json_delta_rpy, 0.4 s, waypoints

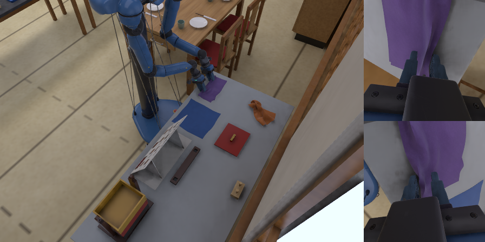R 389 95 27, 47 0 -88, 88 1 47, 26. L 387 230 27, 47 0 -88, -88 -1 -47, 26. Base. Camera 1022 -1120 1531, -33 48 -82, 83 56 0

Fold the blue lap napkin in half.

{"right": {"position": {"x": -16.1, "y": 0.2, "z": 10.7}, "rotation": {"roll": 0.0, "pitch": 5.8, "yaw": 0.0}, "grip": 0.34}, "left": {"position": {"x": -16.0, "y": -0.2, "z": 11.2}, "rotation": {"roll": 0.3, "pitch": 5.6, "yaw": 0.0}, "grip": 0.34}, "base": {"forward": 0.0, "left": -0.1, "turn_left": 0.0}}
